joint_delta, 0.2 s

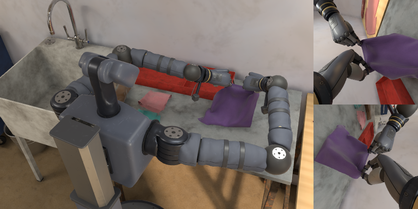R joints 76 75 -66 95 116 -53 -95, 593 -361 195, 71 -2 -71, -1 100 -3, 0, tips 17 41 123, 21 55 125, 7 45 63, -10 43 56, -22 42 51. L joints 97 -5 -98 79 43 -44 17, 595 -232 174, 70 -1 -71, -14 98 -15, 0, tips 16 -41 122, 16 -55 124, 7 -45 63, -10 -43 56, -22 -42 51. Torso joints 606. Base. Camera -539 -555 1141, 62 38 -68, 48 -88 -6

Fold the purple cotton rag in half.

R506499503501497493508500t500515494i499484492m500500500r499500500l500500500 L506502504503508497495500t501488495i502514494m500500500r500500500l500500500 B500500500
